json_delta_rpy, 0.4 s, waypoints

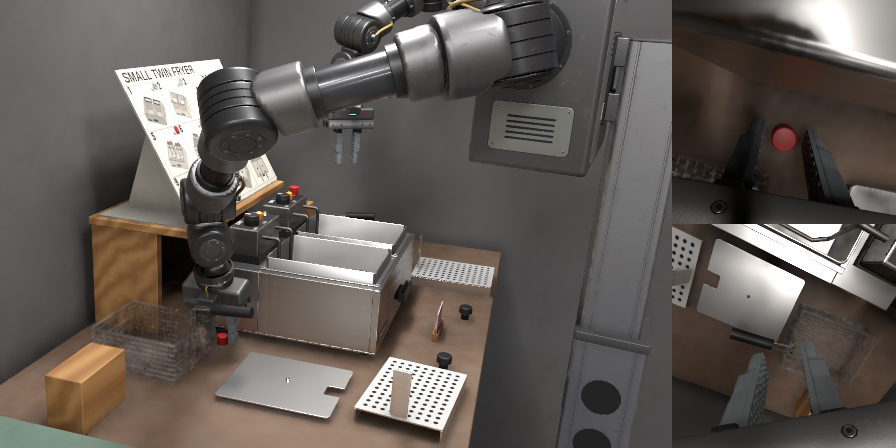R 514 -261 1052, 0 -1 -100, 69 72 -1, 29. L 535 227 799, 4 -27 -96, -99 -15 0, 33. Base. Camera -103 1234 1378, 37 -88 -29, -91 -41 6

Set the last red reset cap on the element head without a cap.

{"right": {"position": {"x": -0.1, "y": 0.1, "z": 0.1}}, "left": {"position": {"x": 0.0, "y": 0.0, "z": 4.2}, "grip": 0.13}, "base": {"forward": -0.1, "left": 0.0, "turn_left": 0.0}}
